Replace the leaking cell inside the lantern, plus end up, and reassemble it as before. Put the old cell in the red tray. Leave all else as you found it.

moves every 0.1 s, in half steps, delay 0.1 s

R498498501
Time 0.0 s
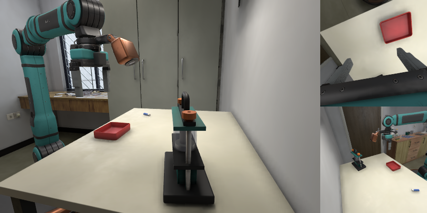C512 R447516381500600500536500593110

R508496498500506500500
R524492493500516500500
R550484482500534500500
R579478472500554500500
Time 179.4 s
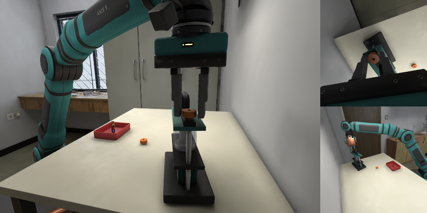C512 R513519321500600500401500513031

R499496503500352500500
R498496504500392500500
R499496503500436500500
R499498503
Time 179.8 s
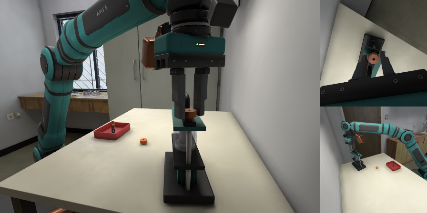C512 R513519321500600500417500444031

hold
hold
hold
R498496504498500501486
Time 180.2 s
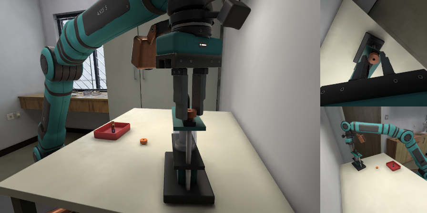C512 R513519321500600500421500438031

hold
hold
hold
R499496503500508500500
R499496503500548500490
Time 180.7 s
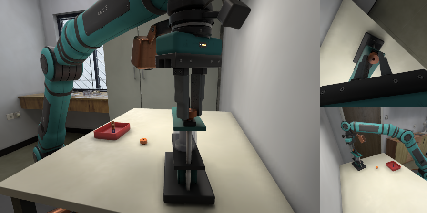C512 R513519321500600500421500438024

R499496503500592500500
R499496503500630500500
R499498503500646500500
R499498503500652500500
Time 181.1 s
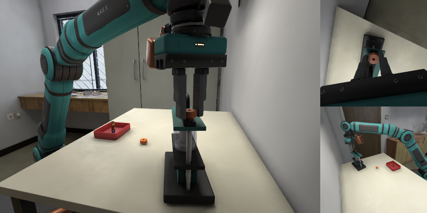C512 R513519321500600500404500471024

R499498503500654500500
R499498503500656500500
R499498503500656500500
R499498503500656500500
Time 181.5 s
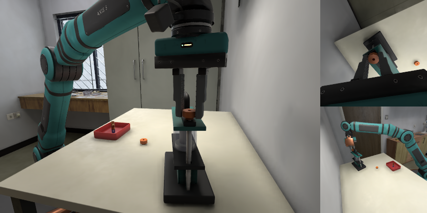C512 R513519321500600500419500559024

R499498503500656500500
R499498503500656500500
R499498503500656500500
R499498503500656500500
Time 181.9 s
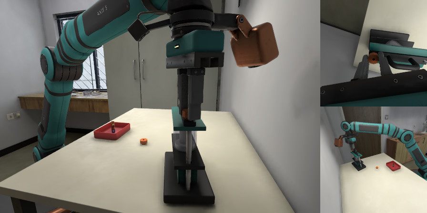C512 R513519321500600500490500599024

R499498503500656500500
R499498503500656500500
R499498503500656500500
R499498503500656500500
